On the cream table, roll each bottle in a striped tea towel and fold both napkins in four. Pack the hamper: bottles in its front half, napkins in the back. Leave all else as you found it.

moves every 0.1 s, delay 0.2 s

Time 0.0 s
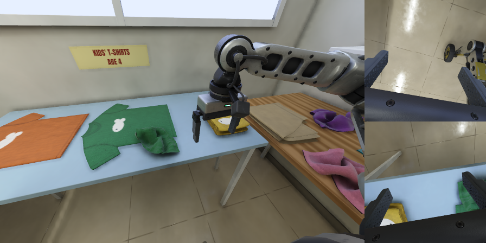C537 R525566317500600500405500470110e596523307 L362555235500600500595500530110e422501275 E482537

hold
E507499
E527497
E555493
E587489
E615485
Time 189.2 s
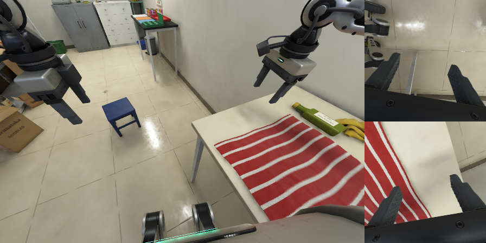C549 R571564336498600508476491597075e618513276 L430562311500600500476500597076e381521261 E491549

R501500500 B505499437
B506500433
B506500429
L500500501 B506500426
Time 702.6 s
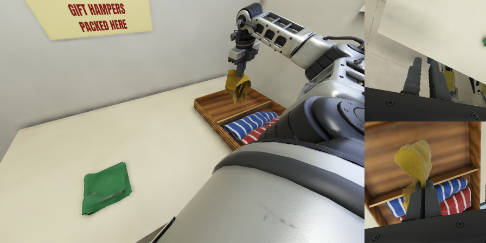C546 R572567390524596511587474542003e592531322 L394572228500600499575500566014e393525157 E457546

R524503516502500497500
R524504516502500496500
R525504515502500496500
R525504514503500495500
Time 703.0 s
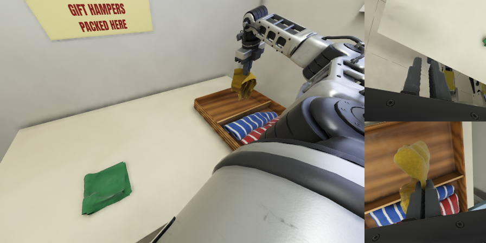C546 R582569397528595513585469541003e591531323 L394572228500600499575500566014e393525157 E457546

R526504514503500495500
R526504514503500494500
R526505513503500494500
R525506513503500495500
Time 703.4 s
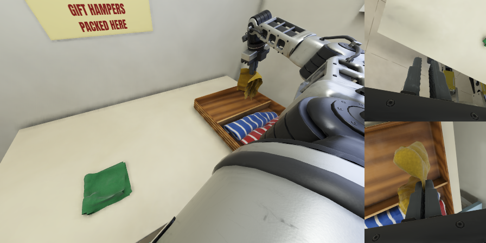C546 R594570403536592517583461540003e589531324 L394572228500600499575500566014e393525157 E457546

R525506513503500495500
R524509512502500495500
R523512511502500496500
R517514509502500497500
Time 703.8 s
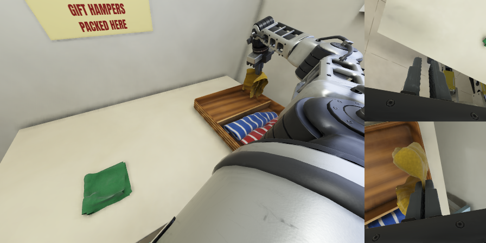C546 R605574409542588520580453538003e587531326 L394572228500600499575500566014e393525157 E457546

R512515506
R508512504501500499500e497498502 Le501500500
R504508502
R501504501
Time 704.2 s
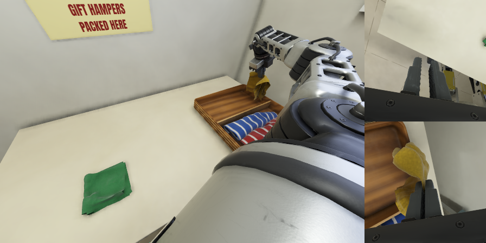C546 R611580412545587521578450537003e585532328 L394572228500600499575500566014e393525157 E457546

hold
hold
hold
hold
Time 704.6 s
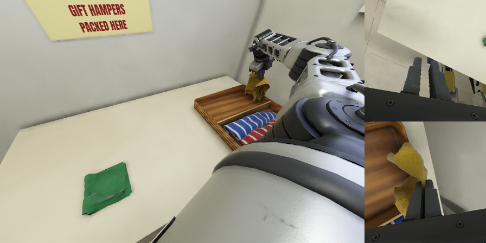C546 R611581412545587522578450537003e585532328 L394572228500600499575500566014e393526157 E457546

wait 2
R500502500
R500504499
R499507499
R498510498
